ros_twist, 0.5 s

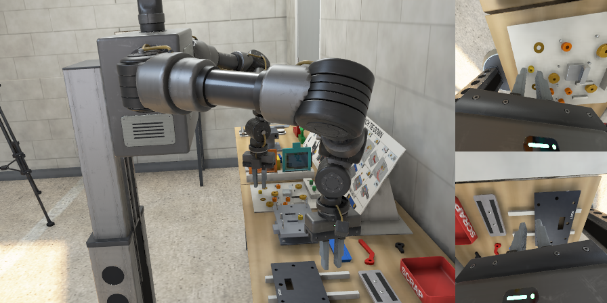R 438 -279 95, 0 0 -100, -98 -19 0, 19. L 324 316 37, 0 0 -100, 94 -34 0, 20. Base. Camera 232 -1069 637, -1 95 -32, 100 -1 -6

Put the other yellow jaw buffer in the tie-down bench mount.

right_twist: {linear: {x: 0.000, y: 0.000, z: 0.000}, angular: {x: 0.00, y: 0.00, z: 0.00}}
right_gripper: {position: 0.019}
left_twist: {linear: {x: 0.001, y: -0.001, z: -0.037}, angular: {x: 0.00, y: 0.00, z: 0.00}}
left_gripper: {position: 0.020}
cmd_vel: {linear: {x: 0.000, y: 0.000}, angular: {z: 0.000}}
